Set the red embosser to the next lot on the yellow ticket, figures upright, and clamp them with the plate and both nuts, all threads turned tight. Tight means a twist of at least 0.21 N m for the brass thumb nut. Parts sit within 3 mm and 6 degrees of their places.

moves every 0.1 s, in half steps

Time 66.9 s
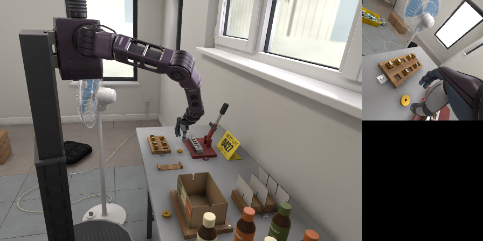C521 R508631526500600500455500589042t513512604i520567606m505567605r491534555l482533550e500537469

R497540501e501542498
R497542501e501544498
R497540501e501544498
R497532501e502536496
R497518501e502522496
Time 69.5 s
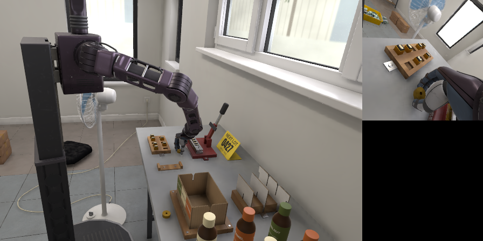C521 R507649526500600500454500589024t513519605i520556606m505556605r491534555l482533550e499555469

R497486501500500500500t500505499i499498499m500499500
R499470502t501511498i499495499m500499499r500500498l500500499
R499448502t500512498m500499499l501500498e505462478
R500430504500502500500t501510498m500497499r500500498e504458469
R505430515500504500500i499494498m500495498r500500498l501500498e504460480
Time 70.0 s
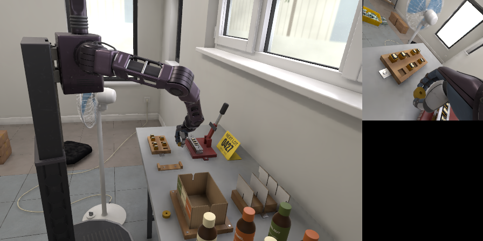C521 R508637527500600500455500589022t512522604i520556606m505557605r492534553l483533548e500548465

R512444529500508500500t501510498i499493498r500500498l500500498e505464504
R524466551500516500500t501512497i499492498m500494498r500500498l500500498
R536482569500522500500r500500498l500500498
R540494580500526500500i499493498r500500498
R543498583500526500500r500500498l500500498
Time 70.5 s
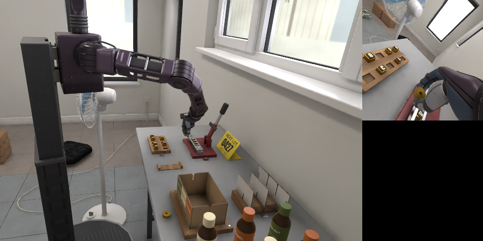C521 R516631542500600500471500596021t512521605i520555605m505556605r492534550l482533545e502544474

R537502572501524498500
R530506558501518498500t502512497r500501498l500501498
R517510537501512498500
R508510518
R501506507
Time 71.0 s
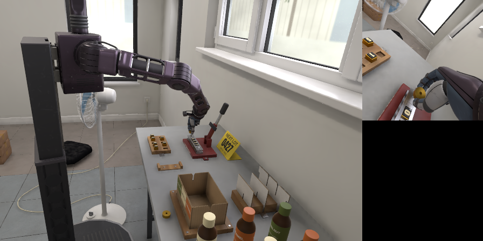C521 R522633553500600500482500598021t513521605i520555605m505556605r492535548l482534543e500548486

R499502502500502500500r500501499l500501499
R497500501
hold
hold
R497502501
R497504501
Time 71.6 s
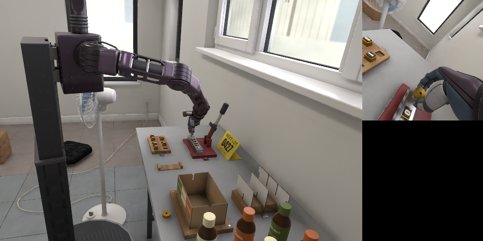C521 R522634553500600500483500598021t513521605i520555605m505556605r492536547l482535542e500549487

R497506501
R497508501
R497508501
R497508501
R496508500
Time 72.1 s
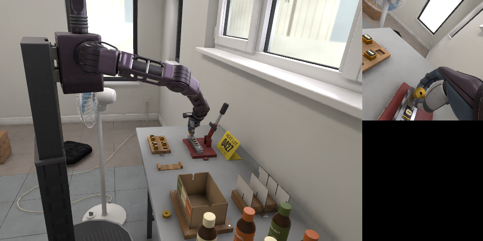C521 R522635553500600501483499598021t513521605i520554605m505556605r492536547l482535542e500551487

R496510498498504499500
R498510499498524499500
R500502500501544498500
R498500499501546498500
R497500501500538500500
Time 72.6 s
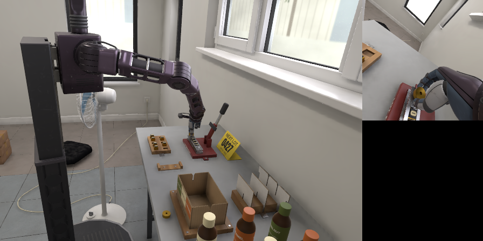C521 R522637553501600500506500600021t512521604i520555605m505556605r492536547l482535542e500547487

R497500501500530500500
R497500501500528500500
R497498501500528500500
R499498502500530500500e499482519
R499500502500536500500e499490508
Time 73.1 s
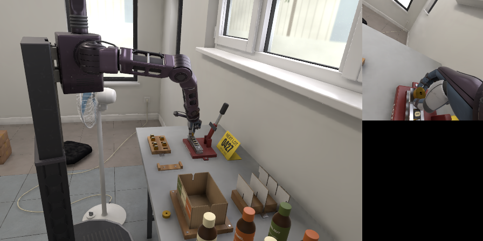C521 R522637553500600501532499595021t512521604i520554605m505555605r492536547l482535542e500541492

R499498502498560499500e500500500
R499500502498584499500e500522489
R497500501498598499500e498552480
R498500499500596500500e494564484
R499500497499582502500t504514497i499495499
